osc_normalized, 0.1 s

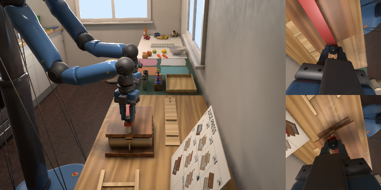R 550 -368 196, 0 0 -100, -94 33 0, 31. L 552 -124 196, 0 0 -100, -80 60 0, 31. Base. Camera 653 -1320 709, -4 92 -40, 100 3 -3

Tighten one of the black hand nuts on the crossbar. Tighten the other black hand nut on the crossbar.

[0.000, 0.000, 0.000, 0.000, 0.000, -0.312, 0.99, 0.000, 0.000, 0.000, 0.001, 0.000, -0.309, 0.99, 0.000, 0.000, 0.000]
